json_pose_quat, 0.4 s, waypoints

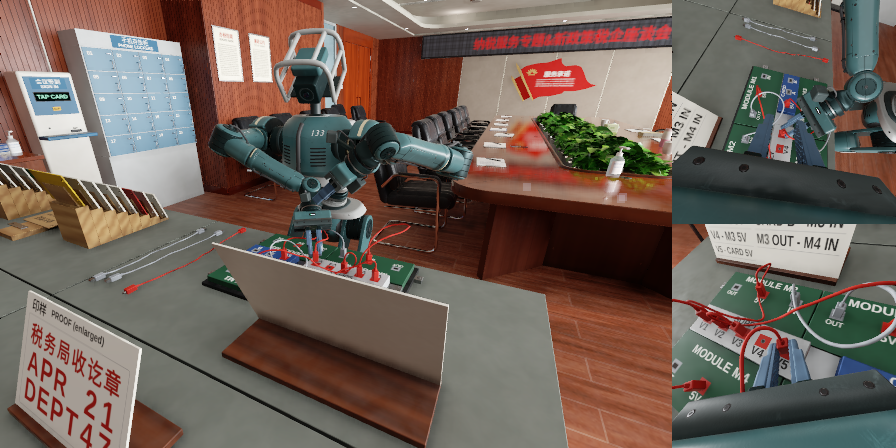R 397 202 88, 61 43 -67, 58 -82 0, 15. L 430 249 268, 0 -73 -69, -100 0 0, 30. Base. Camera 1094 631 512, -82 -42 -38, -46 89 -1
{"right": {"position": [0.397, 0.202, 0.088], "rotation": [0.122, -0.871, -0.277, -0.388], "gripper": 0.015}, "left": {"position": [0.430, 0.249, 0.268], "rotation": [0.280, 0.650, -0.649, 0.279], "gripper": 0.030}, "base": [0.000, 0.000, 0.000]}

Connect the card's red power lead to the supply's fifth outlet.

{"right": {"position": [0.397, 0.202, 0.076], "gripper": 0.000}, "left": {"position": [0.431, 0.249, 0.268]}}
